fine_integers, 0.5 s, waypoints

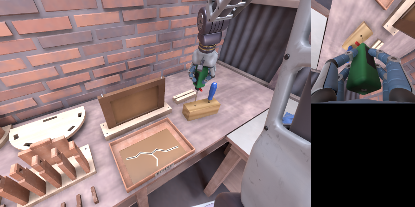R 792 -141 249, 22 -16 -96, 58 81 0, 23, tips 19 -19 146, 18 20 146, -18 17 146, -18 -17 145. Base. Head -12 41. Camera 289 173 581, 74 -16 -66, -21 -98 0
79222,-14065,24904,8753,27398,-1223,2260,1918,-1867,14584,1842,1992,14629,-1842,1726,14578,-1842,-1742,14550,0,0,0,-2084,7197

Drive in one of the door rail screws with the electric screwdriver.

78256,4803,33174,2886,29002,-484,762,1815,776,13307,1842,-1883,12430,-1842,-1954,12493,-1842,1791,12583,-1,6,1,-2057,7192
